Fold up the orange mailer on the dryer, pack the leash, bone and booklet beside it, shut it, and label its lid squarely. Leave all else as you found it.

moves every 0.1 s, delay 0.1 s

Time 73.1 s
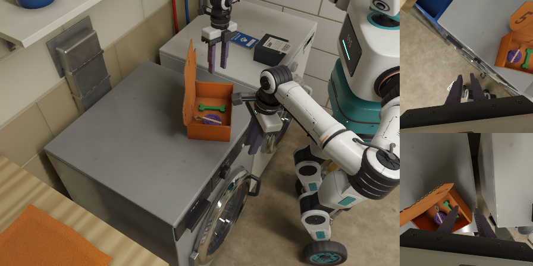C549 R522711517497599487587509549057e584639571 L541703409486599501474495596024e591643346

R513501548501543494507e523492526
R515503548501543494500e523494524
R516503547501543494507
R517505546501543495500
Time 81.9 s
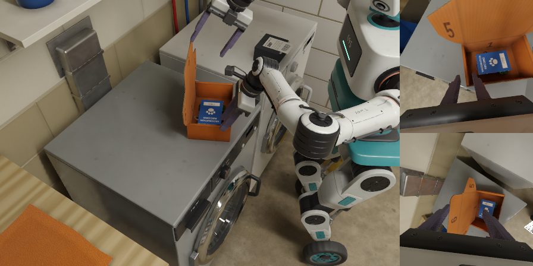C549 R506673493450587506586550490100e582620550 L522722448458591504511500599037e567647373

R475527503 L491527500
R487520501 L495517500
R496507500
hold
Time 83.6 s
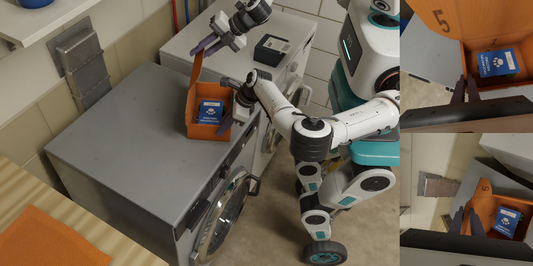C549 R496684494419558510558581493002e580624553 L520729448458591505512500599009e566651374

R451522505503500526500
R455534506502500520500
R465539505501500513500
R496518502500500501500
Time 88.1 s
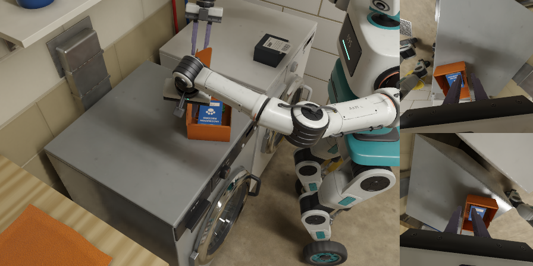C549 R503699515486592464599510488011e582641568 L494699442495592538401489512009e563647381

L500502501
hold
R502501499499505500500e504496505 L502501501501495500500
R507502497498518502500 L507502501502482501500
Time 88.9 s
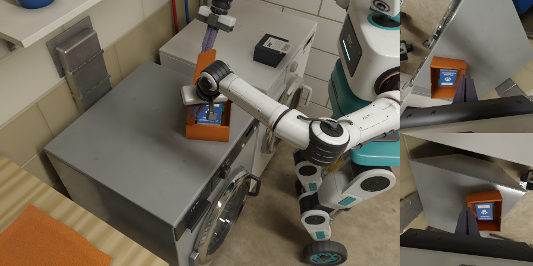C549 R508700513466589470583514446002e590637577 L500700442473589537407486466002e571645367

R511503489494535502500 L513503509506465500500
R509503488494535501500 L512502510507465500500
R508503487493535502500e490489483 L510502511507466500500
R507503486493536502500e484496479 L509502512507465500500
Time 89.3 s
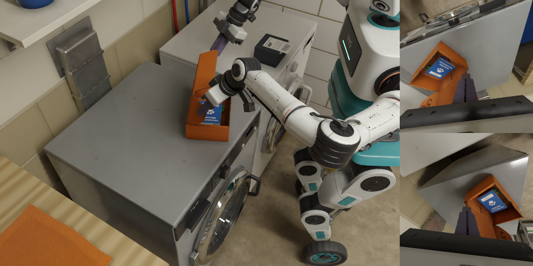C549 R513701508448584488535509407002e591628575 L506701447452584523444491418002e573641364

R505503485492537502500e480496471 L507502513508463500500
R506506487493534507500 L508506511509467505500
R511514491496523518500 L513514506509477517500
R515518495499512524500 L516517502507487523500
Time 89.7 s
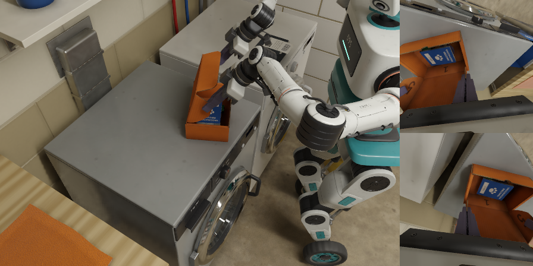C549 R515703502437578507490501400002e585627565 L509703451438578508485499401002e569639373

R512516498500505519500 L512515500505495519500e495512505
R506512499501502514500 L506512499503498513500e496503507
R505511500501501511500 L504511499502499511500e495503510
R505511500501501511500 L505510499501499511500e493505513
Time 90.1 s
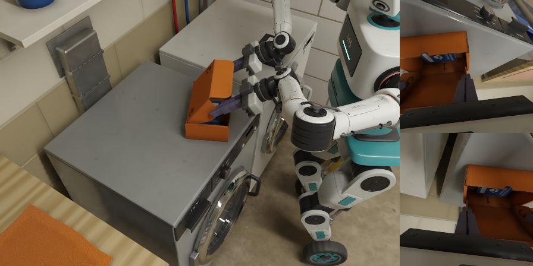C549 R520709501418555512485497401002e579633559 L514709451417556508492503400002e566644375

R506511500501501512500 L507511501502500511500e492492526
R505509500501500510500 L506509500502500510500e493470542
R503505500500500505500 L503505499500500505500e496473532
Le500489510
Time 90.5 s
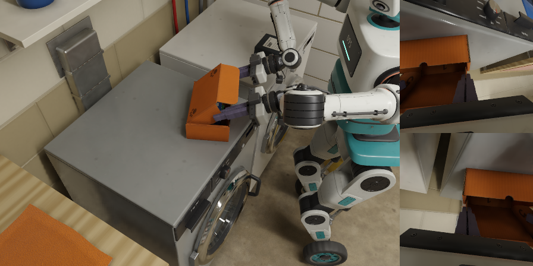C549 R522713501409540513485496401002e574641552 L516713451409540509491503400002e563637390

hold
hold
L500500499501499500520
hold
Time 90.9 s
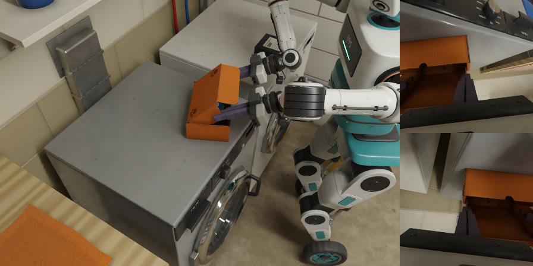C549 R522713501409540513485496401002e574641552 L516713451409541509492503400002e563637390

hold
hold
hold
L500500501
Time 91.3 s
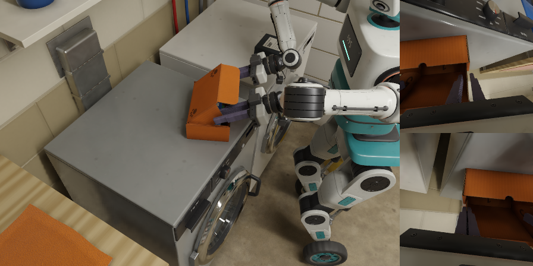C549 R522713501409540513485496401002e574641552 L516713451409541509492504400022e563637390

L504498501
L517492499
L526487492499501500500e504490495
L520489476498501499500e510483480
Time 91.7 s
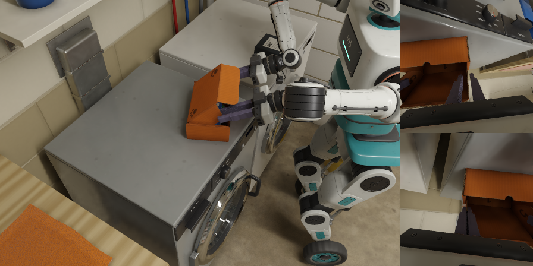C549 R522713501409540513485496401002e574641552 L522711450409541509492504400022e563637390

L510490465496503497510e521463477
L503481471487509492500e536449466
L501470484478514486519e549453454
L501469498477518484500e550458466
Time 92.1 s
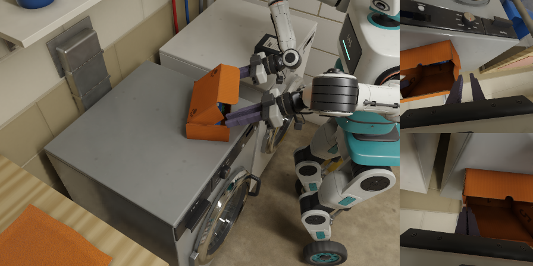C549 R522713501409540513485496401002e574641552 L526701437416553511478486403022e578617373

L500473510478520484500e542457494
L499477517478521485512e533457515
L499483523481522485500
L498488527483522486500e504484522
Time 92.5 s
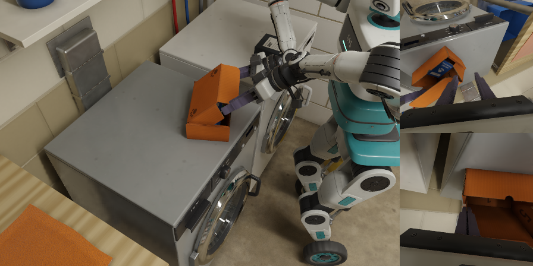C549 R523713501409540513485496401002e574641552 L525691444435575514445467424051e593599376

L498491531484524486509e483507512
L499495534485527485500e466526506
L499498537486530484509e460531514
L500501540487533483500e462528528
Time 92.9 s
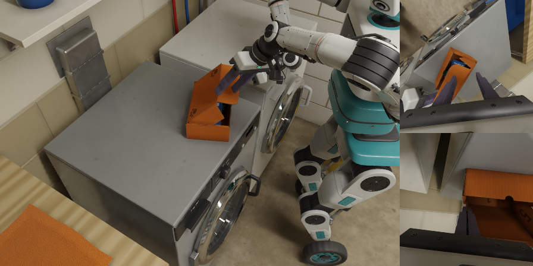C549 R523713501409541513484496401002e574641552 L524688459460590516413469461069e581607382

L500504542489535483506
L500510537492532486500
L499516528495524490500
L498521515498513495500
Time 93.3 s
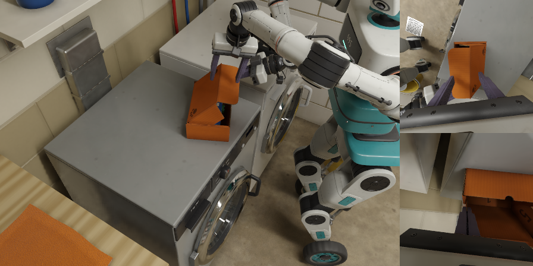C549 R523713501409541513484496401002e574641552 L525692475490598515401488508075e568619400

R499501500500500500520 L498523504499505499500
L498514500
hold
L500501500
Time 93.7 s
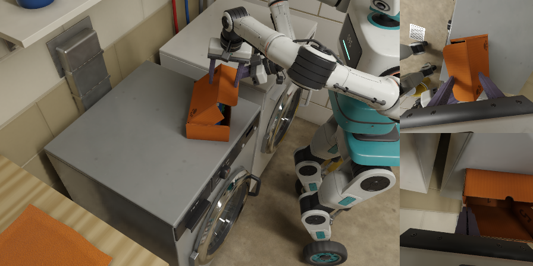C549 R523713501409540513484497401010e574641552 L524698477491599515401490512075e566622401

hold
hold
R503498499
R515493498
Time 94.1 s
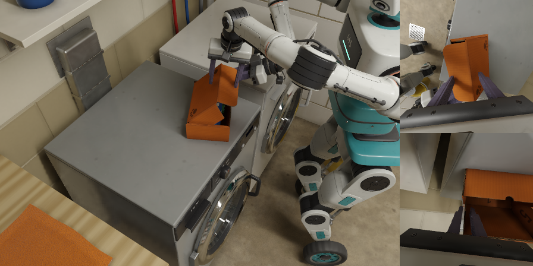C549 R523713501410541513484496401022e574641552 L525698477491599515401489512075e566622401

R525489499500499499487
R519492511500496494500e512483521
R506500523501492488485e526474542
R494508519502488480500e535473550
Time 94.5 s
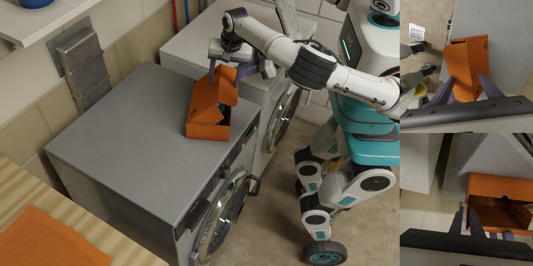C549 R530710505413549507491498400003e580634561 L524698476491599515401489512075e566622401

R487511507502484475500e536484547
R483511499501485477500e524500533
R482513496501487482500e509504514
R483515494500492490500
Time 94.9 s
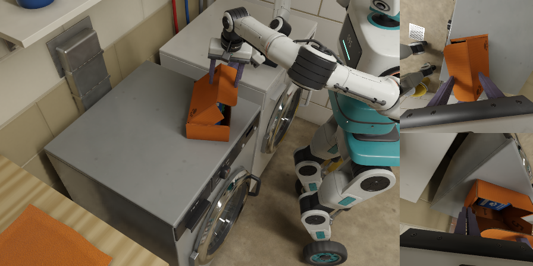C549 R524715507432573494509501400003e589631574 L525698477491599515401489512075e566622401

R486515493500497497495
R492518495
R497517498500500500500
R501518501
